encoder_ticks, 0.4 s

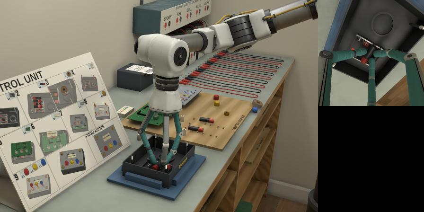R joints 63 -4 -78 71 -119 88 71, 444 228 40, -1 9 -100, -100 -1 1, 15, tips 0 -18 199, 8 8 198, -9 8 197. Torso joints 457. Base. Camera 45 1179 616, 37 -85 -37, -91 -41 5
2762,2005,1160,2855,699,3054,2851,15,0,-18,199,8,8,198,-9,8,197,457,0,0,2048

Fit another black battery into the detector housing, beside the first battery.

2790,1953,1149,2795,697,3098,2858,6,0,-11,200,6,4,200,-8,4,199,457,0,0,2048
